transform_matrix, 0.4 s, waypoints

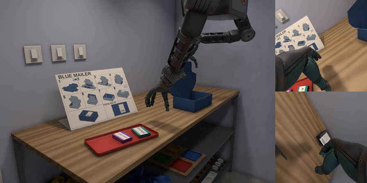R 297 -323 1004, -31 -37 -87, 94 3 -34, 42, tips 15 18 124, 21 75 126, 4 75 125, -12 76 122. L 175 319 878, 2 -10 -99, -99 13 -3, 94, tips 15 8 124, 21 -101 125, 4 -101 125, -13 -102 121. Base. Camera -396 1171 1194, 62 -75 -23, -77 -64 -2
right matrix: -0.159 0.938 -0.307 0.297 0.927 0.034 -0.375 -0.323 -0.341 -0.344 -0.875 1.004; gripper: 0.042; thumb: 0.015 0.018 0.124; index: 0.021 0.075 0.126; middle: 0.004 0.075 0.125; ring: -0.012 0.076 0.122
left matrix: -0.136 -0.991 0.018 0.175 -0.986 0.133 -0.101 0.319 0.098 -0.031 -0.995 0.878; gripper: 0.094; thumb: 0.015 0.008 0.124; index: 0.021 -0.101 0.125; middle: 0.004 -0.101 0.125; ring: -0.013 -0.102 0.121
base: 0.000 0.000 0.000

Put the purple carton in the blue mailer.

right matrix: -0.159 0.938 -0.308 0.297 0.926 0.034 -0.376 -0.324 -0.342 -0.345 -0.874 1.004; index: 0.022 0.075 0.126
left matrix: -0.181 -0.983 0.007 0.195 -0.979 0.179 -0.098 0.472 0.095 -0.025 -0.995 0.859; thumb: 0.015 0.007 0.124; middle: 0.004 -0.102 0.125
